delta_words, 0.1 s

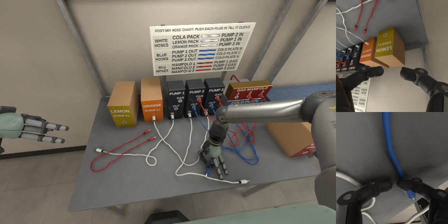R 206 735 286, -13 93 -33, 67 -16 -73, 6, tips 0 -8 129, 23 102 129, 0 15 130, -23 101 131. L -440 405 305, 31 75 59, -88 0 47, 25, tips 0 22 129, 23 -103 129, 0 -21 130, -23 -102 129. Base. Camera 738, 0 74 67, 100 0 0

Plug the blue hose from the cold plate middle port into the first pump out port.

R down 2 near 1 tipaway 0 close 2t500503500i500500500m500501501r500502499 L right 0 open 1t500500500i500500500m500500500r500500501 B500500500
